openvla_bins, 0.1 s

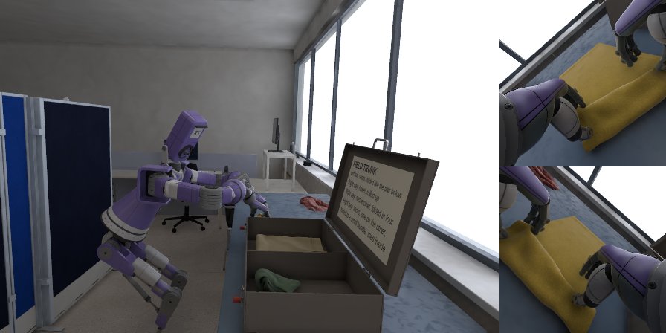R 53 297 1704, -3 99 13, 98 0 20, 39, tips 15 20 124, 21 74 125, 4 74 125, -13 75 122. L 48 277 1870, -3 99 13, -99 -5 15, 42, tips 15 -20 124, 21 -77 125, 4 -77 126, -12 -75 122. Base. Camera 543, 3 -99 -12

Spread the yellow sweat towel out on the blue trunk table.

128 128 128 128 128 128 105 128 128 128 128 128 128 128 128 128 128 128 128 128 128 128 128 128 128 107 128 129 128 128 128 128 128 128 128 128 127 128 128 128 128
